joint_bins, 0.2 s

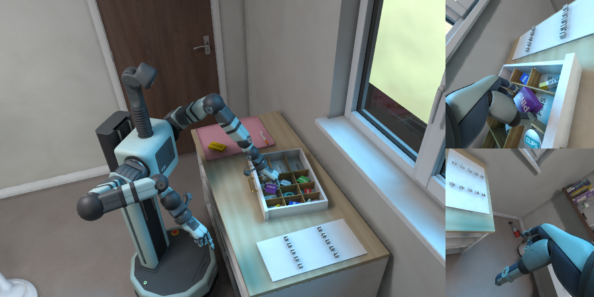R joints 160 64 38 129 72 7 -20, 441 -332 992, 1 0 -100, 97 -25 1, 61, tips 13 -11 103, 12 90 104, 5 37 62, -8 34 55. L joints 130 -10 -3 104 -5 11 8, 567 164 838, 0 -1 -100, -100 2 0, 29, tips 13 -11 105, 13 -68 105, 6 -38 53, -8 -36 46. Torso joints 671. Base. Camera 886 -1030 2025, -33 72 -60, 93 36 -9

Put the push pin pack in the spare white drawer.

128 128 128 128 128 128 128 193 128 128 128 128 128 128 128 128 128 128 128 128 121 128 127 124 129 129 128 44 128 128 128 128 128 128 128 128 128 128 128 128 128 128 128 128
